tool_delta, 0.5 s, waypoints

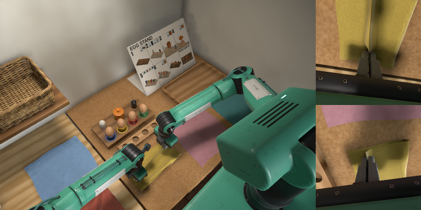R 41 1049 572, 0 100 0, 70 0 -72, 2. L -90 1049 416, 1 100 -1, 69 -1 -73, 4. Base. Camera 1070, 1 79 62, 100 -1 0

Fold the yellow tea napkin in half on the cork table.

R500483497500500500545 L498482500500501499543
